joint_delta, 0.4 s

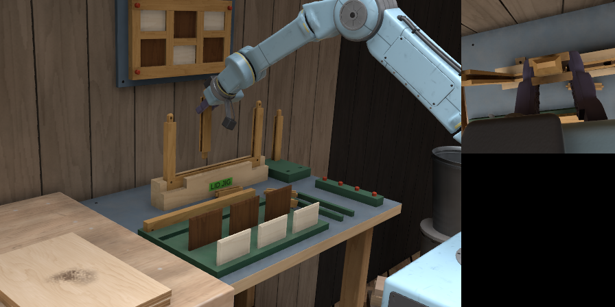R joints -9 47 -5 75 -11 10 12, 820 62 232, 76 0 -65, 0 -100 0, 25. Torso joints 587. Base. Camera -202 987 511, 67 -68 -28, -70 -71 5

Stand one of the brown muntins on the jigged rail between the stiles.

R505517506466496518492475 B500500500
